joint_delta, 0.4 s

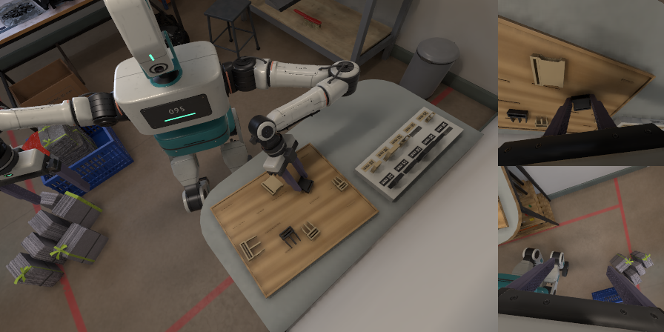R joints 154 66 -116 106 -56 115 -138, 330 -350 232, 0 0 -100, 0 -100 0, 128. L joints 98 65 -93 138 -110 105 -62, 389 328 30, 33 37 -87, -75 66 0, 45. Torso joints 175. Base. Camera 746 157 833, -50 2 -87, 23 97 -11

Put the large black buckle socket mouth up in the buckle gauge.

L517498518496527515492490 B500500500
